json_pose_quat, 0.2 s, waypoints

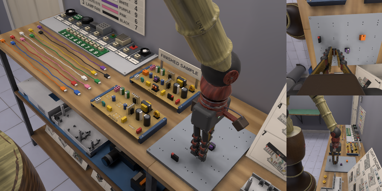R 540 -296 40, 0 0 -100, 99 -11 0, 15. Camera 45 -475 668, 60 46 -65, 62 -78 1
{"arm": {"position": [0.540, -0.296, 0.040], "rotation": [0.000, -0.744, -0.669, -0.001], "gripper": 0.015}}

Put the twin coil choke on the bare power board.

{"arm": {"position": [0.538, -0.273, 0.070], "rotation": [0.002, -0.744, -0.669, 0.000], "gripper": 0.000}}
